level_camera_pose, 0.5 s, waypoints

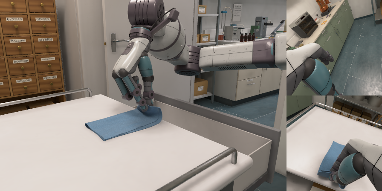R 1 199 597, 31 95 -9, -77 20 -60, 0, tips 21 46 154, 25 66 155, 9 55 81. L 583 -19 278, 0 100 0, 20 0 98, 119, tips 22 14 152, 30 -130 154, 6 -130 154. Camera 1156, 0 29 96, 100 1 0
R500550399531595491423520440000t500500500i500500500m500500500 L646495320500600500520500598119t500500500i500500500m500500500

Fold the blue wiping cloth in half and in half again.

R492550393556582511433553448000t501511497i501491497 L646495319500600500520500598119
